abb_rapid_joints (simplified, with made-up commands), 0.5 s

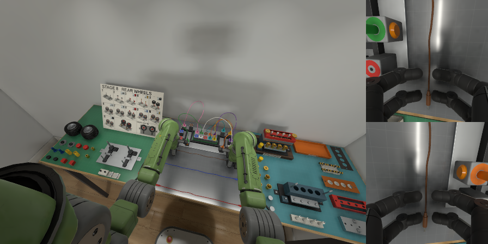R joints -3 -9 56 50 34 -107 34, 545 -171 865, 14 0 -99, 99 5 14, 12, tips 18 -14 131, 18 14 130, -18 14 130, -18 -14 131. L joints -4 -8 53 52 33 -106 35, 553 167 867, 17 -1 -99, -99 3 -17, 12, tips 18 14 131, 18 -14 131, -18 -15 131, -18 14 131. Torso joints 786. Base. Camera 110 16 1631, 65 14 -75, 21 -98 0
T_ROB_R: MoveAbsJ [-3.4,-9.0,55.7,49.7,33.6,-106.7,34.2], v10, fine, tool0;
T_ROB_R: g_MoveTo 11.8;
T_ROB_R: Set_thumb [18.2,-13.7,130.5];
T_ROB_R: Set_index [18.4,14.1,130.3];
T_ROB_R: Set_middle [-18.4,14.4,130.4];
T_ROB_R: Set_ring [-18.4,-14.5,130.5];
T_ROB_L: MoveAbsJ [-3.8,-7.7,53.3,51.5,33.2,-105.8,35.4], v10, fine, tool0;
T_ROB_L: g_MoveTo 12.2;
T_ROB_L: Set_thumb [18.2,14.3,130.9];
T_ROB_L: Set_index [18.4,-13.9,131.0];
T_ROB_L: Set_middle [-18.4,-14.6,130.7];
T_ROB_L: Set_ring [-18.4,14.4,130.9];
Set_torso [786.2];
Set_base [0.0,0.0,0.0];

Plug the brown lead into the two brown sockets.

T_ROB_R: MoveAbsJ [-3.1,-7.6,53.1,48.3,33.0,-104.2,31.3], v40, fine, tool0;
T_ROB_R: Set_thumb [18.2,-13.9,130.9];
T_ROB_R: Set_index [18.4,14.1,130.4];
T_ROB_R: Set_middle [-18.4,15.0,130.3];
T_ROB_R: Set_ring [-18.4,-14.2,130.5];
T_ROB_L: MoveAbsJ [-3.9,-7.0,50.8,50.9,31.2,-101.9,34.2], v40, fine, tool0;
T_ROB_L: Set_thumb [18.2,13.9,130.8];
T_ROB_L: Set_index [18.4,-13.8,131.0];
T_ROB_L: Set_middle [-18.4,-15.2,130.8];
T_ROB_L: Set_ring [-18.4,14.9,130.8];
Set_base [-0.1,-0.1,0.0];
